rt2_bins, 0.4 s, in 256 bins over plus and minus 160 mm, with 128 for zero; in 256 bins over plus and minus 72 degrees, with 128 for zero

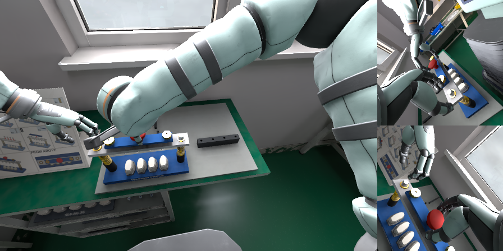R 420 82 221, 0 0 -100, 96 28 0, 49, tips 13 9 105, 20 70 105, 6 70 105. L 424 228 223, 0 0 -100, -8 100 0, 39, tips 13 -14 104, 20 -65 105, 5 -65 106. Base. Head -9 41. Camera 149 -11 551, 64 -12 -76, -16 -99 2

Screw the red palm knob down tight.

0 127 127 128 128 129 212 95 128 128 128 128 127 128 128 127 128 128 128 128 128 128 128 132 128 128 128 128 128 128 128 128 128 128 128 128 128 128
